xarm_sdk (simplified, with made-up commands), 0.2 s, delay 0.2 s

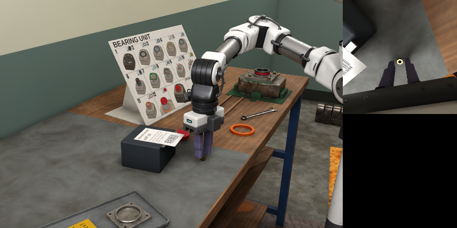R 413 360 876, 0 0 -100, 27 -96 0, 24. Base. Camera -357 868 1360, 82 -43 -38, -47 -88 0
arm.set_servo_cartesian([412.8, 360.3, 875.9, 180.0, 0.2, 15.4])
arm.set_gripper_position(186)
base.move(0.0, 0.0, 0.0)

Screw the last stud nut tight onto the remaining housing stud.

arm.set_servo_cartesian([412.5, 360.1, 865.6, 180.1, 0.1, 15.3])
base.move(0.1, 0.3, 0.0)
